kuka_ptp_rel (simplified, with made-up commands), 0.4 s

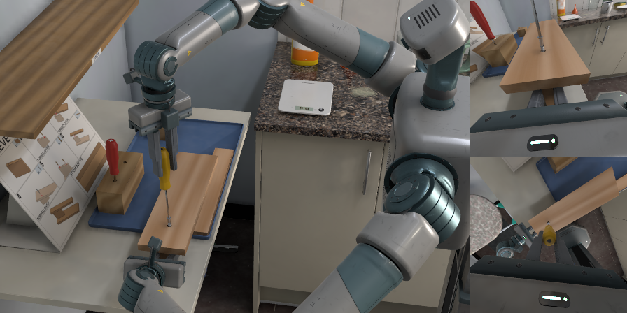R joints 120 -2 -109 72 -55 84 104, 610 101 277, 0 -1 -100, -61 -79 1, 27. L joints 49 46 -60 93 -57 52 -71, 610 104 30, 3 -91 -41, -100 -4 0, 18. Torso joints 740. Base. Camera 202 1258 1136, 17 -81 -56, -98 -21 0

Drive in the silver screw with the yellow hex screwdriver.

R: PTP_REL {A1 3.25, A2 -1.47, A3 -5.83, A4 -0.06, A5 5.79, A6 -3.53, A7 32.76}
R: GRIP(17.0)
L: GRIP(0.0)
